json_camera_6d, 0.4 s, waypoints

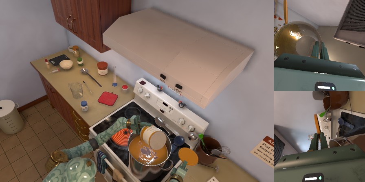R 279 428 1051, 51 -34 79, -21 84 50, 8. L 78 218 1112, 85 0 -53, -17 -95 -28, 7. Base. Camera 1375, 7 -72 -69
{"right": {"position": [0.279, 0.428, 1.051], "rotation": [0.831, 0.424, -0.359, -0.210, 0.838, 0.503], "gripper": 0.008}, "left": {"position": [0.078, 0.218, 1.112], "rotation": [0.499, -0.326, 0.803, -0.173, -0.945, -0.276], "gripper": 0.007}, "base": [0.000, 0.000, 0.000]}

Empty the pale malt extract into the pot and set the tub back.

{"right": {"position": [0.279, 0.427, 1.051], "rotation": [0.831, 0.424, -0.360, -0.210, 0.838, 0.503], "gripper": 0.000}, "left": {"position": [0.082, 0.224, 1.109], "rotation": [0.493, -0.364, 0.790, -0.144, -0.930, -0.339], "gripper": 0.000}, "base": [0.000, 0.000, 0.000]}
